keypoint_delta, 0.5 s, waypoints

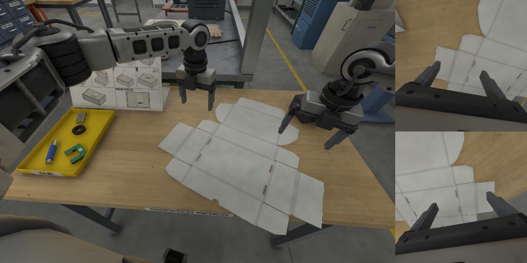R 294 345 285, -4 100 2, 90 4 -43, 110. L -2 355 443, 3 100 -3, 90 -4 -43, 90. Base. Head 16 49. Camera 1298, 0 75 66, 100 0 0

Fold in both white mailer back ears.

R521615519519499500477501504 L543605519501499496507501508 B500500500
